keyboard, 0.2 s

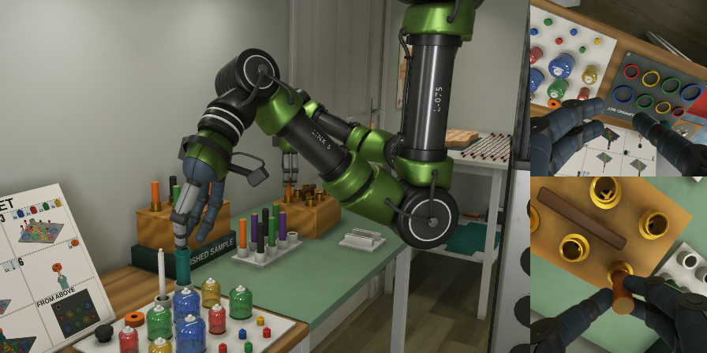R 68 402 1530, 0 100 -4, 16 -4 -99, 7, tips 0 -12 145, 12 12 146, -12 12 146. L -108 270 725, -28 96 3, -29 -5 -95, 25, tips 0 21 145, 12 -21 146, -12 -20 146. Base. Camera 554, 0 25 97, 100 0 0

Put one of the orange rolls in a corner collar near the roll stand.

R> a1 r3 x7 thumb 0 -13 6 index 0 11 5 middle 0 10 4 L> x1
